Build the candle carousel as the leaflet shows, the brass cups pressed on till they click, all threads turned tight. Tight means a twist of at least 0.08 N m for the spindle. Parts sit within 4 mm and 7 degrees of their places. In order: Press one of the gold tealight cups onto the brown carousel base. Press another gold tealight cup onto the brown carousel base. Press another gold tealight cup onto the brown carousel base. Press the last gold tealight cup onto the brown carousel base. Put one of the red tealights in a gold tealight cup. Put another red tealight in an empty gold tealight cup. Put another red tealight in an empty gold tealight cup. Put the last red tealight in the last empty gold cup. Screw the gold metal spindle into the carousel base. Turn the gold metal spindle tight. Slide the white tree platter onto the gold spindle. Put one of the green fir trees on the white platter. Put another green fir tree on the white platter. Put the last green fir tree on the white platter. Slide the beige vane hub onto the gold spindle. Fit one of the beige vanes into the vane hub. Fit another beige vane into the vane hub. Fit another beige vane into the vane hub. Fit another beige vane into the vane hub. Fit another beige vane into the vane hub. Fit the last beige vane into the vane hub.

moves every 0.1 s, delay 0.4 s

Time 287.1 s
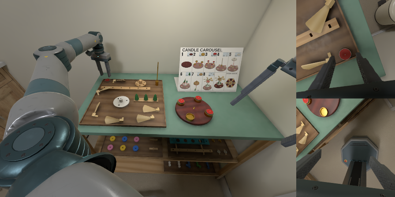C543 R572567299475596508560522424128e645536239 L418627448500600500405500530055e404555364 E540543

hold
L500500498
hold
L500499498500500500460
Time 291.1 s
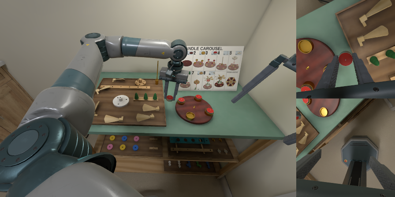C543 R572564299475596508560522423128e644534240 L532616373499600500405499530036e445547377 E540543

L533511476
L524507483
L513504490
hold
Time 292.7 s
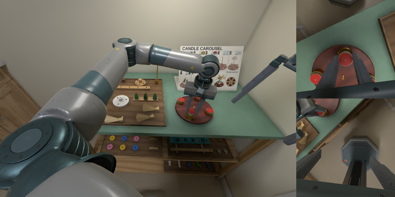C543 R572565299475596508560522424128e644534240 L557624356500600500405500530036e475551377 E540543

L501507498
L500511498
L500513499
L500513499
hold
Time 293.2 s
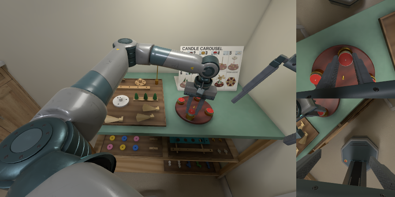C543 R572565299475596508560522423128e644534240 L557625356500600500405500530036e475552377 E540543

L499504499
hold
hold
hold
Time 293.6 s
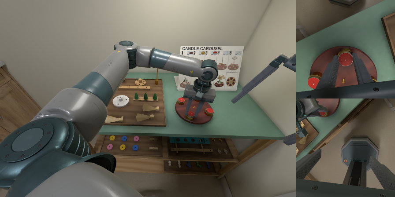C543 R572565299475596508560522423128e644534240 L558629355500600500405500530036e476554377 E540543

L500499499500500500516
hold
hold
hold
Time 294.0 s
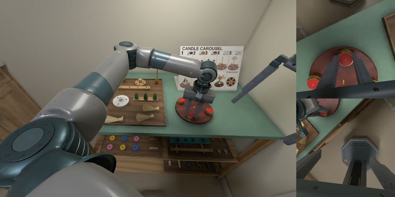C543 R572565299475596508560522424128e644534240 L557630355500600500405500530036e476555377 E540543

L499497499
L499488500
L499476501
L496460507
L492448514500500500497
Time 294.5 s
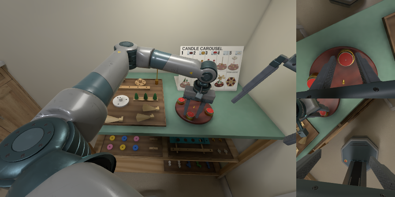C543 R572565299475596508560522424128e644534240 L558630355500600500405500530052e476555377 E540543

L489439520
L487437523
L485438527
L483441530e485470498
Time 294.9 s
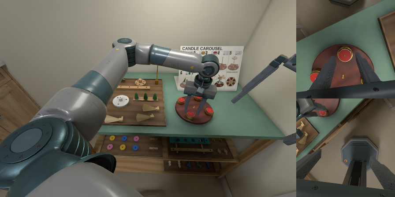C543 R572565299475596508560522423128e644534240 L557624356500600500405500530052e475552377 E540543

L480446536
L477453542
L474463549
L471472554
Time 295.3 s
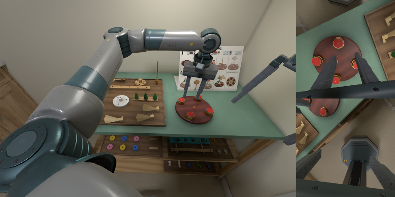C543 R572565299475596508560522424128e644534240 L553601365500600500405500530049e469542377 E540543

L469481557
L469488559
L468493560
L468497560
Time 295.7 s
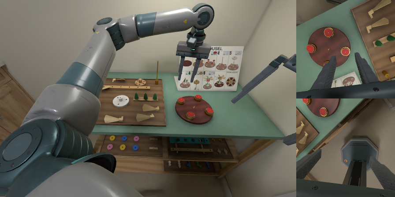C543 R572565299475596508560522424128e644534240 L545586380500600500405500530049e462534376 E540543

L468500560
L468503560
L468505560
L469507559
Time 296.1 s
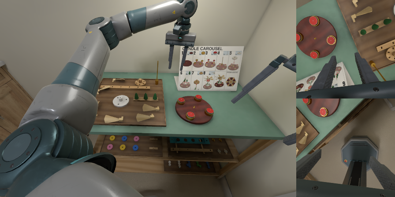C543 R572565299475596508560522423128e644534240 L535582400500600499405501530049e456534376 E540543

L472508554
L475509548
L481508537
L486506526
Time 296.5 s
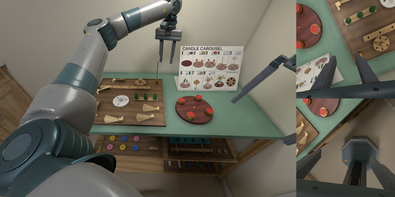C543 R572565299475596508560522423128e644534240 L524583420500600499405501530049e453535376 E540543

L493503514
hold
hold
hold
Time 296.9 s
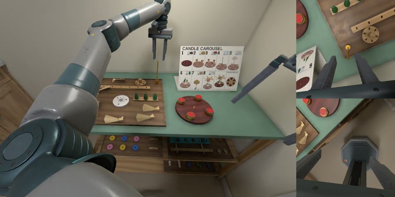C543 R572565299475596508560522423128e644534239 L517586435500600499405501530049e456536377 E540543

hold
hold
hold
L501498497
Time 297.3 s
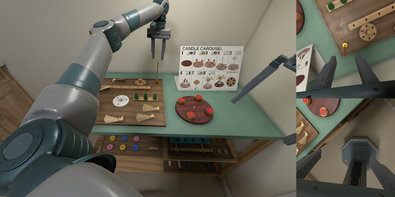C543 R572565299475596508560522424128e644534239 L515587438500600500405500530049e458537377 E540543

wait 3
L501507497500500500477
L502517496
L502532496
L501542497
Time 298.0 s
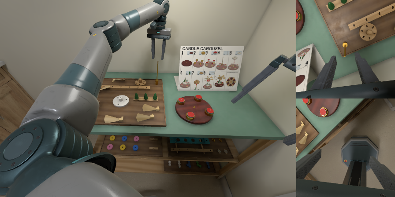C543 R572565299475596508560522423128e644534240 L515587438500600500405500530049e458537377 E540543

L500546498e498521503
L499544498e499520503
L500535498e501515502
L500526498
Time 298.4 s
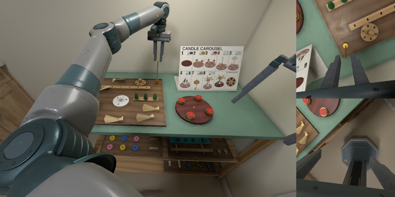C543 R572565299475596508560522424128e644534240 L516592438500600500405500530026e457539377 E540543

hold
L500506498500500500474
hold
hold
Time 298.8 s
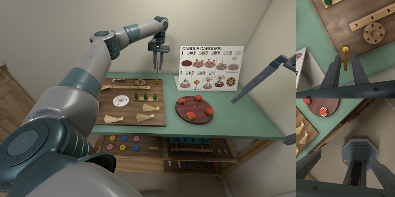C543 R572565299475596508560522423128e644534239 L515607438500600500405500530026e455546378 E540543

hold
L500497498
L500490498
L501480498
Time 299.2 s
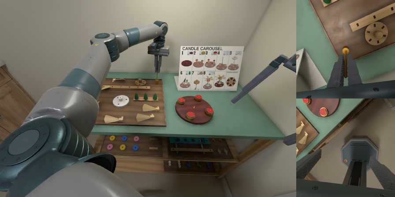C543 R572565299475596508560522423128e644534239 L516611438500600500405500530005e454547378 E540543

L504469494501496500500
L509462486501492500500
L520461473501484500500
L530464462500477500500
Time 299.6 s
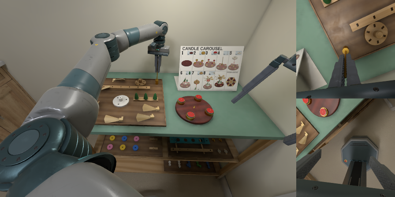C543 R572565299475596508560522423128e644534239 L515610437500600499405500530006e454547378 E540543

L538472452500471500500
L542479447499468500500
L543486445499465500500
L543491444499463500500
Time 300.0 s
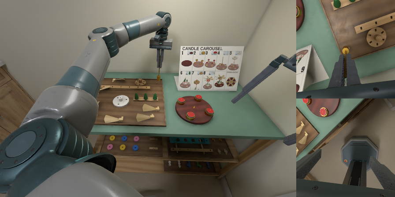C543 R572565299475596508560522423128e644534239 L520599433500600501402500519006e454542377 E540543

L544495444499462500500
L544498444500462500500
L544501444500460499500e530495497
L544504444500459499500e532496496
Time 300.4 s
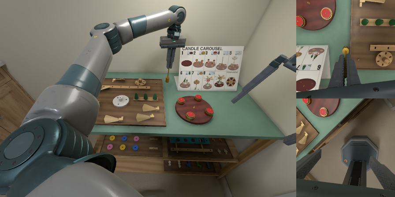C543 R572565299475596508560522423128e644534239 L533592416500600500402500482006e458539377 E540543

L543508444499462499500e533497495
L542512445499467500500e537503495
L538516451499472500500e536506495
L534519457500476500500e533506494
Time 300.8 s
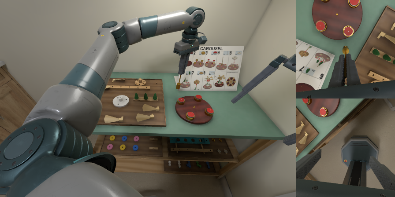C543 R572565299475596508560522423128e644534240 L548592398500600501419500441006e465537376 E540543

L525517467500481500500e525507495
L517513476500486499500e520505496
L509507487500491499500e512504498
hold
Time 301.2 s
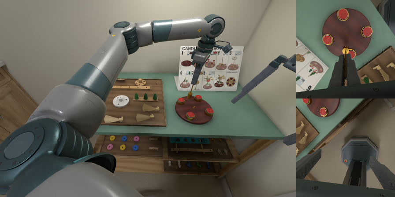C543 R572565299475596508560522424128e644535240 L562597381500600500447500415006e476537375 E540543

hold
hold
hold
hold
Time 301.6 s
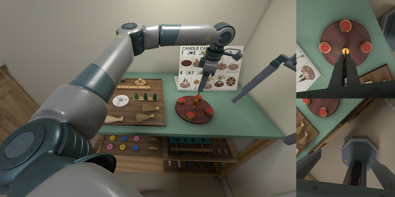C543 R572564299475596508560522424128e643534240 L568601374500600500462500408006e482538374 E540543

hold
L498498499
hold
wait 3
L500501499
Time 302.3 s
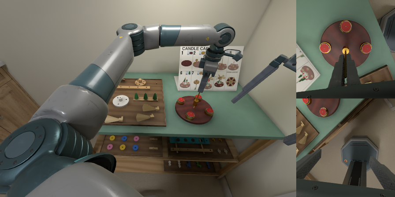C543 R572565299475596508560522424128e644534240 L568602373500600500462500407006e483538374 E540543

L501503499
L501507499
L500511499
L499513499
L499513499500503500500
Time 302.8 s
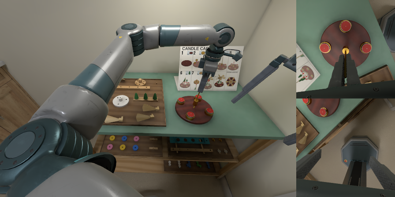C543 R572565299475596508560522424128e644534240 L568602373500600500462500407006e482538374 E540543

L499508499500516500500
L500503499500532500500
L499501499500549500500
L499501499500561500500
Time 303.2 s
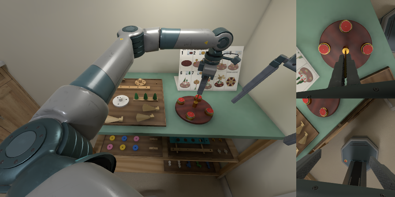C543 R572565299475596508560522423128e644534240 L568606373500600500462500407006e483540374 E540543

L499501499500567500500
L499501499500570500500
L499501499500570500500
L499501499500570500500
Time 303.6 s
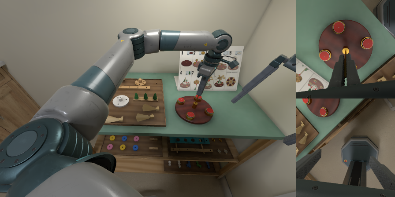C543 R572565299475596508560522424128e644534240 L568607374500600500430500428006e483542374 E540543

L499501499500570500500
L499501499500571500500
L500501499500571500500e502502499
L500501499500571500500
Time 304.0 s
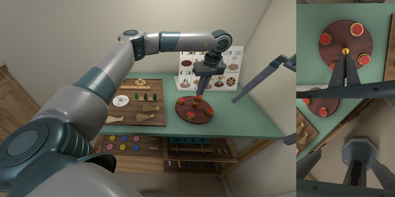C543 R572565299475596508560522424128e644534240 L568607374500600500401500489006e483544375 E540543

L500501499500570500500
L500501499500570500500
L500501499500571500500
L500501499500571500500
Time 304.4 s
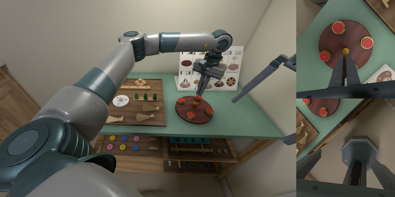C543 R572564299475596508560522423128e644534240 L568607374500600500424500565006e483545375 E540543

L500501499500571500500
L500501499500570500500
L500501499500571500500e501502500
L500501499500571500500
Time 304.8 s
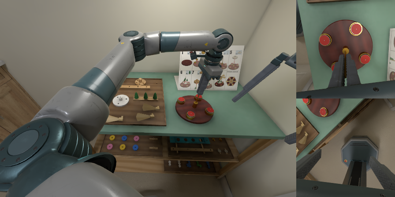C543 R572563299475596508560522424128e644534240 L568606374500600500505500600006e484544374 E540543

L500501499500571500500
L500501498500570500500
L500501498500570500500
L500501498500570500500
